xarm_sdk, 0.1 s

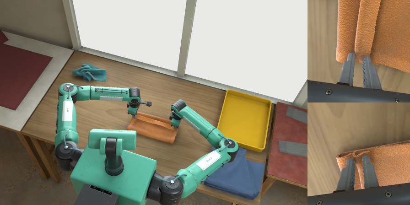R 616 -142 39, 3 0 -100, -100 0 -3, 14. L 607 128 41, 4 1 -100, -100 0 -4, 15. Base. Camera -481 -323 1780, 56 17 -81, 33 -94 3
right.set_servo_cartesian([615.9, -141.6, 38.9, -178.1, -0.2, -90.2])
right.set_gripper_position(111)
left.set_servo_cartesian([606.7, 127.9, 40.7, -178.0, 0.4, -90.2])
left.set_gripper_position(113)
base.move(0.0, 0.0, 0.0)

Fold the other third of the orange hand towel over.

right.set_servo_cartesian([611.5, -141.0, 38.9, -174.0, 0.1, -90.2])
right.set_gripper_position(196)
left.set_servo_cartesian([602.5, 127.6, 40.8, -173.7, 0.2, -90.2])
left.set_gripper_position(190)
base.move(0.1, 0.0, 0.0)
